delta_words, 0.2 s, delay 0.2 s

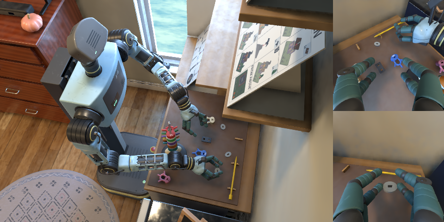R 134 1398 473, 91 41 -7, -7 -1 -100, 26, tips 19 -21 131, 19 21 131, -19 27 132, -19 -20 131. L 48 1330 656, 42 76 -49, -76 0 -65, 57, tips 19 37 131, 19 -36 131, -19 -36 131, -19 36 131. Base. Camera 2257, -7 87 50, 100 8 0

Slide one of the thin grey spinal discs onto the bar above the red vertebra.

R left 4 up 95 away 13 tipnear 1 ccw 26 tipleft 9 open 1t500500500i500500500m500488497r500507498 L near 1 tipaway 0 open 1t500500500i500500500m500500500r500500500 B500500500
